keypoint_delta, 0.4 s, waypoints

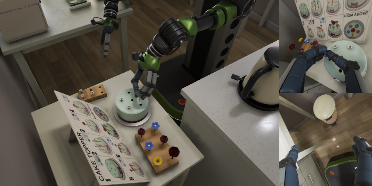R -172 702 878, -24 92 -31, -17 27 95, 126, tips 0 -75 146, 12 74 147, -12 74 147. L -3 604 502, -30 59 -75, -65 45 61, 0, tips 0 9 144, 12 -5 144, -12 -12 146. Base. Camera 730, 0 77 64, 100 0 0

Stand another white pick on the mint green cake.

R500500500i500500500m500500500 L503504497501500501501500501t500494498i500500500m500510496 B500500500
